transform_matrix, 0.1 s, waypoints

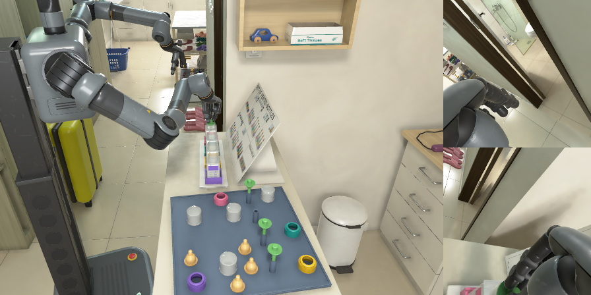R 576 100 983, -2 -2 -100, 75 66 -3, 6, tips 17 32 124, 24 53 125, 6 57 125, -14 43 56. L 518 424 1118, 0 0 -100, -64 -77 0, 96, tips 17 13 122, 29 -106 123, 6 -107 125, -18 -107 121. Camera 168 -1184 1627, 29 81 -51, 94 -34 0
right matrix: -0.662 0.749 -0.017 0.576 0.749 0.662 -0.023 0.100 -0.006 -0.028 -1.000 0.983; gripper: 0.006; thumb: 0.017 0.032 0.124; index: 0.024 0.053 0.125; middle: 0.006 0.057 0.125; ring: -0.014 0.043 0.056
left matrix: 0.766 -0.643 0.005 0.518 -0.643 -0.766 -0.001 0.424 0.004 -0.002 -1.000 1.118; gripper: 0.096; thumb: 0.017 0.013 0.122; index: 0.029 -0.106 0.123; middle: 0.006 -0.107 0.125; ring: -0.018 -0.107 0.121

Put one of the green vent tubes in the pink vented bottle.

right matrix: -0.662 0.749 -0.016 0.576 0.750 0.662 -0.022 0.100 -0.006 -0.027 -1.000 0.979; gripper: 0.000; thumb: 0.017 0.031 0.124; index: 0.024 0.052 0.125; middle: 0.006 0.056 0.125; ring: -0.013 0.042 0.057
left matrix: 0.758 -0.653 0.004 0.518 -0.653 -0.758 0.002 0.424 0.002 -0.005 -1.000 1.119
